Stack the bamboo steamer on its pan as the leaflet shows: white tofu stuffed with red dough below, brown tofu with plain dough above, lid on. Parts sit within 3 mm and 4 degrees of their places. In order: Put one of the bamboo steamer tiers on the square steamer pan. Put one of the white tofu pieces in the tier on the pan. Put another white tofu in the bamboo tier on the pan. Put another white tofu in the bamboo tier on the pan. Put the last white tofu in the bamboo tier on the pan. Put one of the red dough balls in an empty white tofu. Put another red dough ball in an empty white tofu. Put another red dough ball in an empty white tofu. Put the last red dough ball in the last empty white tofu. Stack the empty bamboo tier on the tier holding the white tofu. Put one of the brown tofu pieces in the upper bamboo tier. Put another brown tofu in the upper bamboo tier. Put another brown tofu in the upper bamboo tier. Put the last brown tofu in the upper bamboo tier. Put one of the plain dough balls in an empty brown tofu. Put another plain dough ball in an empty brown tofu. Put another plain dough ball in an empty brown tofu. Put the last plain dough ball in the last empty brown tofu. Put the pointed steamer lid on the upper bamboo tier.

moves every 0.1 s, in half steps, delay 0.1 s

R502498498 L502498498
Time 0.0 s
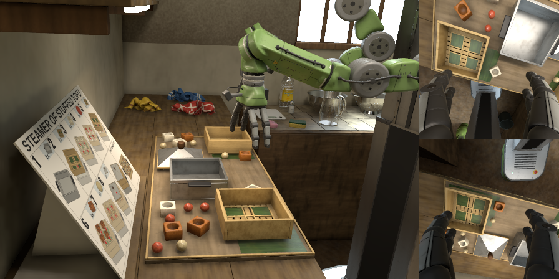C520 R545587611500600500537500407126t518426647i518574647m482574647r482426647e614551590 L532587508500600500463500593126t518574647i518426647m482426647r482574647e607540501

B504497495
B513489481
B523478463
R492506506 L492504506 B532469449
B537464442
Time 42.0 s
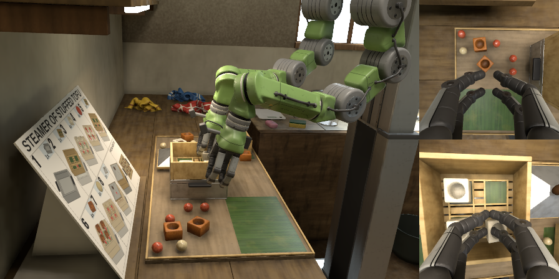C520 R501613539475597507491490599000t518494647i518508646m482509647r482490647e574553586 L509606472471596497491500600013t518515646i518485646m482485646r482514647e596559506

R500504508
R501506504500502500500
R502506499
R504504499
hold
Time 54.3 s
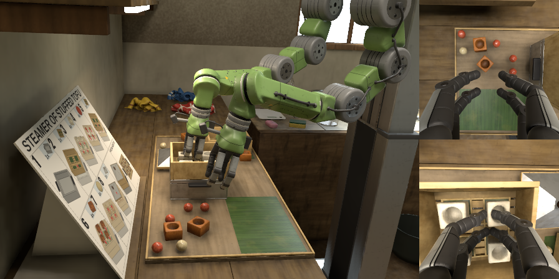C520 R490617538484598508490490599005t518490647i518511647m482508646r482493647e561549580 L509606472471596497491500600031t518523646i518476646m482477647r482523647e596559506

Rt500497500i500503500m500503500r500497500
Rt500497500i500503500m500503500r500497500
Rt500497500i500503500m500504500r500494500
Rm500504500
Rr500496500
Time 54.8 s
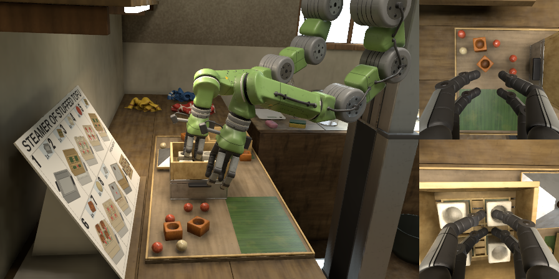C520 R490617538484598508490490599012t518486647i518514647m482513646r482487646e561549580 L509606472471596497491500600031t518523646i518476646m482477647r482523647e596559506

hold
hold
hold
R502480501 L501508510500506500500
R502460506 L499518521500514500500
R503440526498500501500 L500530533500522500500
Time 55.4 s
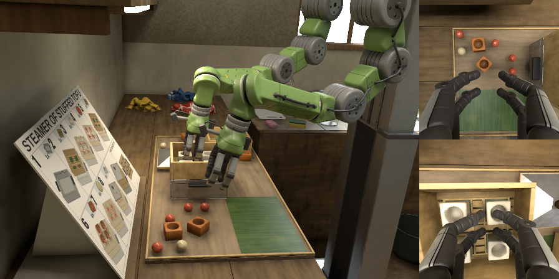C520 R490613538483598508490490599013t518486647i518514647m482514646r482486646e562548580 L508608474471596498496500600031t518523646i518476646m482477647r482523647e596559506

R505432550499500502500 L500542541500528500500
R505444575499500502500 L498546546500532500500
R504468596499500502500 L498546548500534500500
R503486609497500503500e534510557 L498546546500534500500
R504496611497500503500 L495544545500532500500
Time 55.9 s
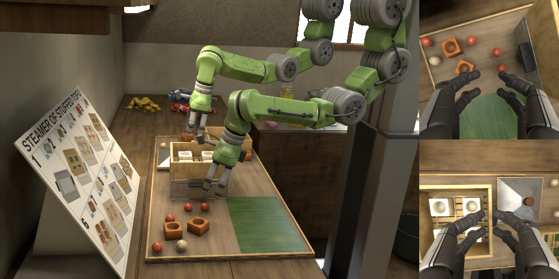C520 R490601562480598504489494599013t518486647i518514647m482514646r482486646e570550593 L507622488473596508529500596031t518523646i518476646m482477646r482523647e597562508

R504500611499500502500 L497536536500526500500
R506502610499500504500 L501528527500520500500
R504500611497502505500 L499512513500510500500
R506500610497500505500
R506500610499500504500 L502498501
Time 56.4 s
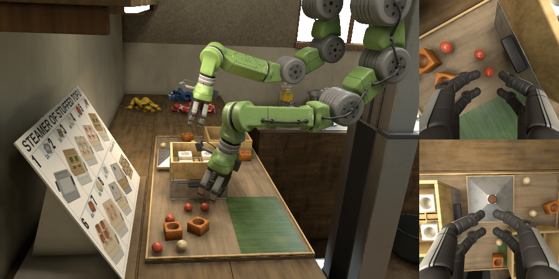C520 R491601592476597500489497599013t518486647i518514647m482514646r482486646e580553606 L506627492475596511540500592031t518523646i518476646m482477646r482523647e596562508

R505500608499500504500
R505506608497500503500
R505512608497500503500
R505514606499502504500
R503512600499502504500
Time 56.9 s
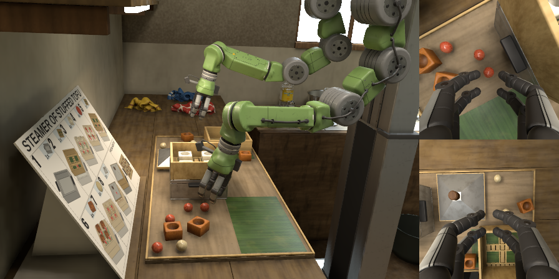C520 R492603618472596498490500599013t518486647i518514647m482514646r482486646e585555613 L507627492475596511540500592031t518523646i518476646m482477646r482523647e596562508

R504510580499500502500
R504506555499500502500
R503504526501500502500
hold
R502498499
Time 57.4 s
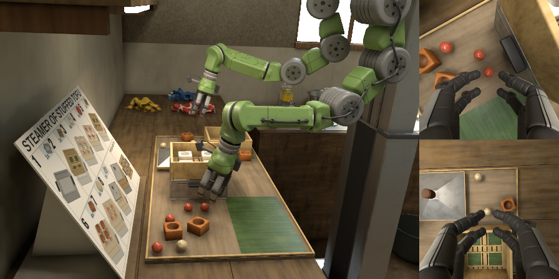C520 R492605631471596496490501599013t518486647i518514647m482514646r482486646e585556616 L507627492475596511540500592031t518523646i518476646m482477646r482523647e596562508

hold
hold
hold
L502524499
L502546499
L502548499
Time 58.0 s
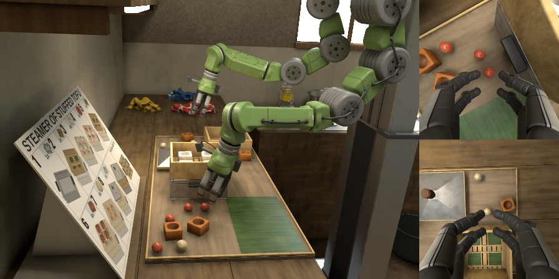C520 R492605631471596497490500599013t518486647i518514647m482514646r482486646e585556616 L507631492475596511540500592031t518523646i518476646m482477646r482523647e596563508

L501538498
L502522499e498510499
Le500508500
Re500496500
hold
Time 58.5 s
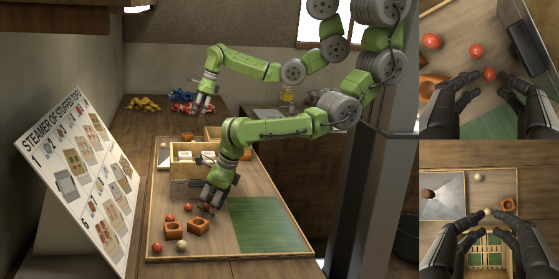C520 R492605631471596497490500599013t518486647i518514647m482514646r482486646e585556616 L507638492475596511540500592031t518523646i518476646m482477646r482523647e595565508

hold
hold
hold
Lt500491500i500509500
hold
hold
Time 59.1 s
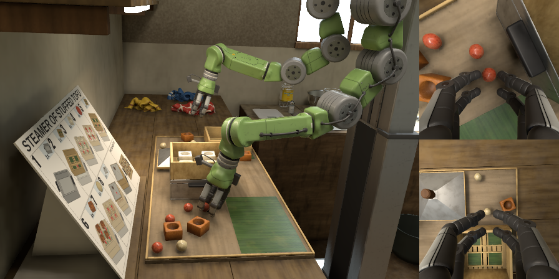C520 R492605631471596497490500599013t518486647i518514647m482514646r482486646e585555616 L506638492475596511540500592020t518517646i518482647m482477646r482523647e595565508

Lt500496500i500505500
Lt500495500i500508499
Lt500493499i500511498
L502500499t500492498i500513497
Lt500491497i500515496
Lt500490496i500517494
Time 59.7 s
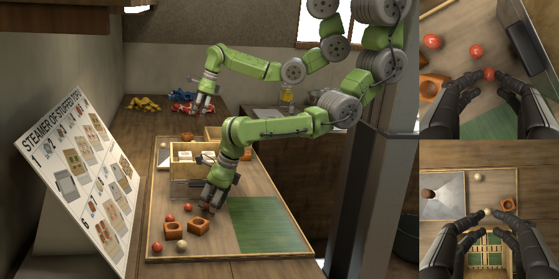C520 R492605631471596497490500599013t518486647i518514647m482514646r482486646e585555616 L507637492475596511540500592016t518516648i518484648m482477646r482523647e595565508

Lt500489495i500517493
hold
hold
L502488499
L502474501
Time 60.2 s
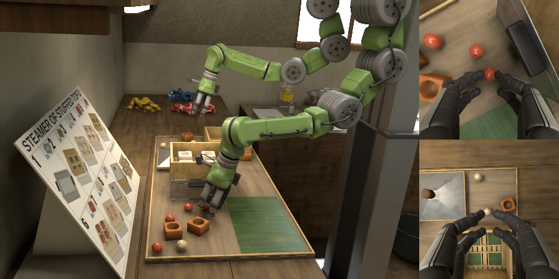C520 R492605631471596497490500599013t518486647i518514647m482514646r482486646e585555616 L507637492475596511540500592016t518516647i518484648m482477646r482523647e595565508

L499450504500502500500
L498430509
L494412516500504500500
L490400525
L485400539499506498500
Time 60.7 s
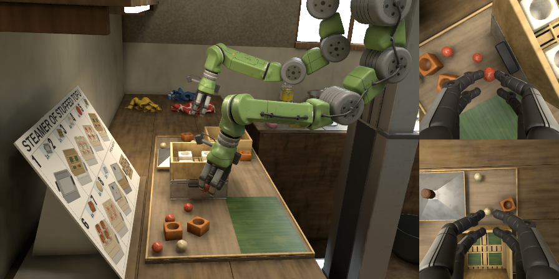C520 R492605631471596497490500599013t518486647i518514647m482514646r482486646e585555616 L505617496475596511542500591016t518516647i518484648m482477646r482523647e596561509

L479410553501510498500
L471428572502512499500
L466448585502514499500
L463470594500516500500
L461488597500518500500
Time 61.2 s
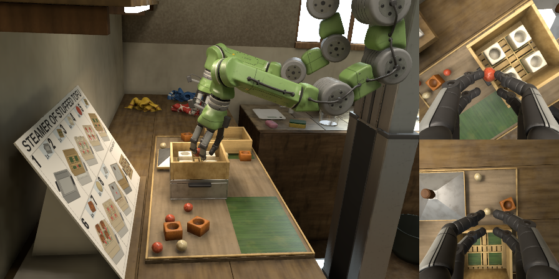C520 R492605631471596497490500599013t518486647i518514647m482514646r482486646e585555616 L497600516477596514552500585016t518516647i518484648m482477646r482523647e587555512

L462502599502518499500
L464508594502516501500
L472508574502512501500
L482506550502508501500
R504498499 L492504525
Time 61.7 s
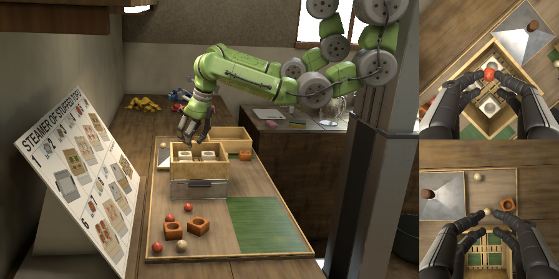C520 R492605631471596497490500599013t518486647i518514647m482514646r482486646e585555616 L488602538480596517562499578016t518516647i518484648m482477646r482523647e577553518

L500502506501502502500
hold
hold
L503516497
L503536497
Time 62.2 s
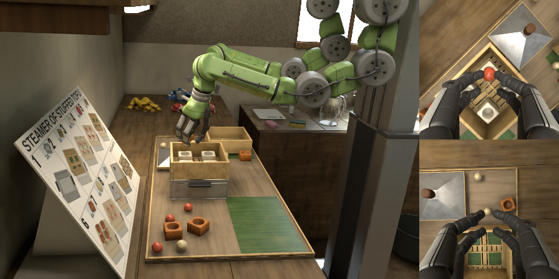C520 R492605631471596497490500599013t518486647i518514647m482514646r482486646e585555616 L488605539479596518563500578016t518516647i518484648m482477646r482523647e577554518

L502542499
L502540499
L504530499501498502500
L504516499
L502506499
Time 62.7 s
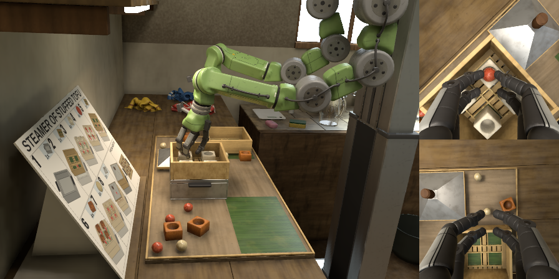C520 R492605631471596497490500599013t518486647i518514647m482514646r482486646e585555616 L488613539479596518563500578016t518516647i518484648m482477646r482523647e578557518

hold
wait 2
Lt500499500i500501500
Lt500501500i500501500
Li500499500m500499500r500501500
Lt500501499i500499499m500498500r500502500
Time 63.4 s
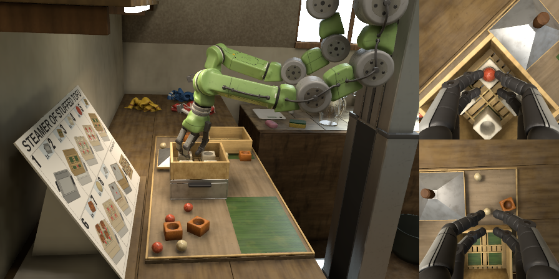C520 R492605631471596497490500599013t518486647i518514647m482514646r482486646e585555616 L488614539478596518563500578019t518517648i518483648m482477646r482523647e578557518

Lt500501499i500498499m500497500r500503500
Lt500503500i500498500m500496500r500504500
Lt500506500i500493499m500496500
Li500494499m500499500r500501500
Li500496499m500501500r500498500
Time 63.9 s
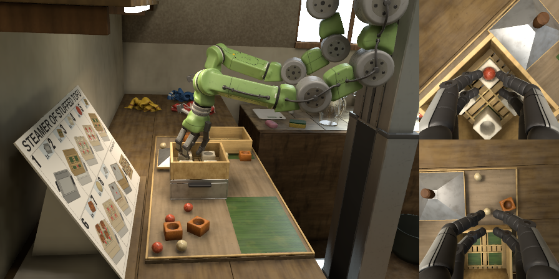C520 R492605631471596497490500599013t518486647i518514647m482514646r482486646e585555616 L488614539478596518563500578028t518522647i518478647m482472647r482527647e578557518

Lt500501500i500499500m500503500r500497500
Lm500504500r500497500
Lr500498500
hold
Lr500499500
hold
Rt500498500i500502500m500502500r500497500 L503496497
Rt500492500i500508500m500508500r500492500 L503484497
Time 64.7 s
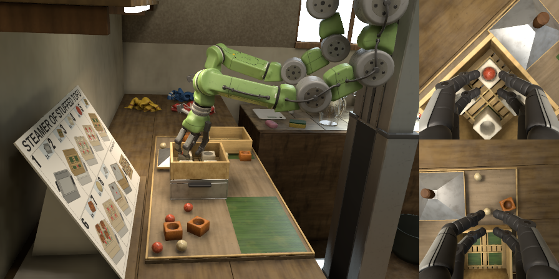C520 R492605631471596497490500599013t518485647i518515647m482514646r482486646e585555616 L488613539478596518563500578032t518524647i518476647m482476647r482524647e578557518

Rt500487500i500513500m500513500r500486500 L500468492500498500500
Rt500483500i500517500m500517500r500483500 L497458474502490501500
Rt500482499i500519499m500519500r500481500 L496458452503482503500
Rt500482499i500519499m500519500r500481500 L490468430503474505500
Rt500482500i500519500m500519500r500481500 L489482416503468505500
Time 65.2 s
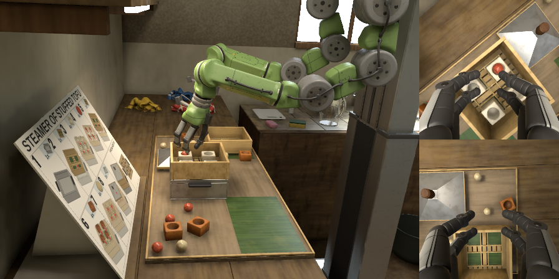C520 R492605631471596496490501599065t518459646i518540646m482539647r482460647e585555616 L486603527473595516549500587032t518524647i518476647m482476647r482524647e579555515

Rt500482500i500519500m500519500r500481500 L488492412502466506500
Rt500482500i500519500m500519500r500481500 L488496414502466506500
Rt500484500i500519500m500519500r500481500 L488496414502466508500
Rt500487500 L488500414502466508500
L488510414500466508500
